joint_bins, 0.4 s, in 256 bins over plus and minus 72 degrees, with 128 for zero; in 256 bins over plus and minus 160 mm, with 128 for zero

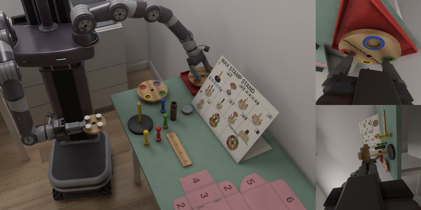R joints -17 87 6 67 -81 -87 109, 449 164 168, -13 99 0, 0 0 -100, 11. L joints 102 81 10 51 64 34 68, 49 776 57, 43 40 -81, -69 73 0, 86. Torso joints 876. Base. Camera 1444 370 1279, -70 8 -71, 11 99 0

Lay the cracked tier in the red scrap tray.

128 128 128 128 128 128 128 0 128 135 127 122 128 128 128 207 128 128 128 128
